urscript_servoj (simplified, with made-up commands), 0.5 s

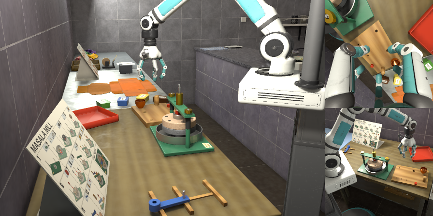R joints 5 30 95 0 55 41, 623 -50 1075, -1 0 -100, 69 -72 0, 79, tips 0 -47 147, 45 -15 146, 28 39 147, -28 39 147, -45 -15 147. Torso joints 777. Base. Camera 12 1288 1375, 37 -88 -30, -93 -38 -1
servoj([0.0882, 0.5322, 1.6503, -0.0040, 0.9667, 0.7181])
rq_move(128)
set_thumb([0.000, -0.047, 0.147])
set_index([0.045, -0.015, 0.146])
set_middle([0.028, 0.039, 0.147])
set_ring([-0.028, 0.039, 0.147])
set_little([-0.045, -0.015, 0.147])
set_torso([0.777])
set_base([0.000, 0.000, 0.0000])

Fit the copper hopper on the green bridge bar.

servoj([0.1838, 0.8408, 1.2955, -0.0077, 1.0052, 0.6246])
rq_move(127)
set_index([0.045, -0.015, 0.147])
set_base([0.000, 0.000, -0.0005])
